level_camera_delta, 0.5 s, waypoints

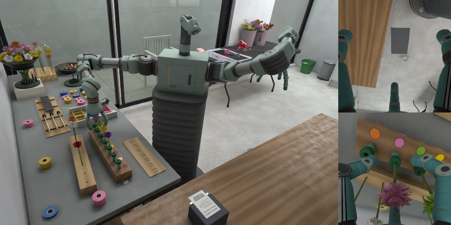R -379 724 1053, 0 100 0, 40 0 -92, 63, tips 0 -40 147, 34 20 147, -34 20 147. L 588 453 1128, 0 100 0, -98 0 20, 142, tips 0 82 147, 71 -41 147, -71 -41 147. Base. Camera 858, 2 51 86, 100 -4 0

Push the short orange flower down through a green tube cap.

R493414499500500500501t500500500i500500500m500500500 L500500500 B500500500
